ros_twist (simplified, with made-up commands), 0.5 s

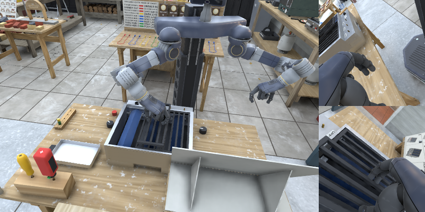R 465 -350 168, 0 0 -100, 34 94 0, 52, tips 15 13 125, 24 80 125, 6 80 125, -10 42 56, -22 42 51. L 400 218 172, 0 0 -100, 34 94 0, 66, tips 15 -6 125, 24 -87 126, 6 -87 125, -10 -40 66, -21 -39 60. Base. Camera 1122 -487 761, -77 18 -61, 19 98 4

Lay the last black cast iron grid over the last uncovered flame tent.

right_twist: {linear: {x: -0.056, y: -0.201, z: -0.024}, angular: {x: 0.00, y: 0.00, z: 0.00}}
right_gripper: {position: 0.037}
right_thumb: {thumb_x: 0.000, thumb_y: 0.000, thumb_z: 0.000}
right_index: {index_x: 0.000, index_y: 0.000, index_z: 0.000}
right_middle: {middle_x: 0.000, middle_y: 0.000, middle_z: 0.000}
right_ring: {ring_x: 0.000, ring_y: 0.000, ring_z: 0.000}
right_little: {little_x: 0.000, little_y: 0.000, little_z: 0.000}
left_twist: {linear: {x: 0.000, y: -0.001, z: 0.000}, angular: {x: 0.00, y: 0.00, z: 0.00}}
left_gripper: {position: 0.066}
left_thumb: {thumb_x: 0.000, thumb_y: 0.000, thumb_z: 0.000}
left_index: {index_x: 0.000, index_y: 0.000, index_z: 0.000}
left_middle: {middle_x: 0.000, middle_y: 0.000, middle_z: 0.000}
left_ring: {ring_x: 0.000, ring_y: 0.000, ring_z: 0.000}
left_little: {little_x: 0.000, little_y: 0.000, little_z: 0.000}
cmd_vel: {linear: {x: 0.000, y: 0.000}, angular: {z: 0.000}}
